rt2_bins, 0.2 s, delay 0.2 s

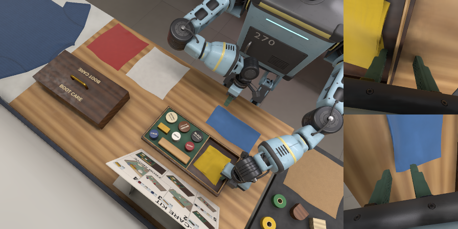R 341 -37 78, 25 -1 -97, 97 -6 25, 33. L 657 147 20, 10 0 -99, 5 100 1, 45. Base. Camera 926 -31 969, -37 -19 -91, -56 82 6

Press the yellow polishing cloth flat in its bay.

0 128 128 128 128 128 128 179 131 128 128 128 127 129 150 128 128 128
